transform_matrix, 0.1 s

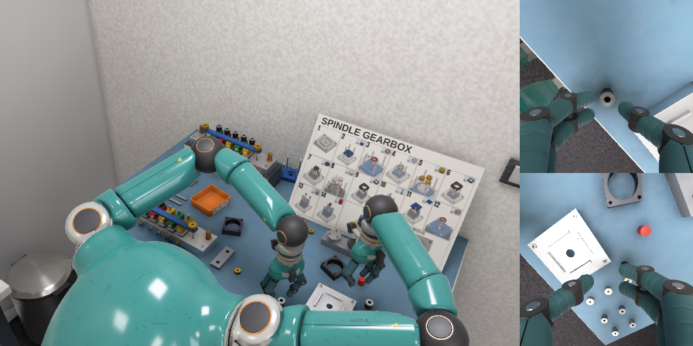R 411 -330 114, 0 0 -100, 87 -49 0, 28, tips 0 -23 145, 12 22 147, -12 22 147. L 302 -174 49, 1 1 -100, 77 -64 0, 26, tips 0 22 145, 12 -21 146, -12 -21 147. Base. Camera -378 -455 1014, 69 38 -62, 53 -85 7
right matrix: 0.487 0.873 0.004 0.411 0.873 -0.487 0.001 -0.330 0.002 0.003 -1.000 0.114; gripper: 0.028; thumb: 0.000 -0.023 0.145; index: 0.012 0.022 0.147; middle: -0.012 0.022 0.147
left matrix: 0.636 0.772 0.006 0.302 0.772 -0.636 0.011 -0.174 0.012 -0.002 -1.000 0.049; gripper: 0.026; thumb: 0.000 0.022 0.145; index: 0.012 -0.021 0.146; middle: -0.012 -0.021 0.147
base: 0.000 0.000 0.000

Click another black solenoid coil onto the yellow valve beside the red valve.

right matrix: 0.488 0.873 0.004 0.411 0.873 -0.488 0.001 -0.330 0.002 0.003 -1.000 0.113; thumb: 0.000 -0.022 0.145; index: 0.012 0.022 0.146; middle: -0.012 0.022 0.146
left matrix: 0.636 0.772 0.008 0.305 0.772 -0.636 -0.002 -0.175 0.004 0.007 -1.000 0.036; thumb: 0.000 0.021 0.145
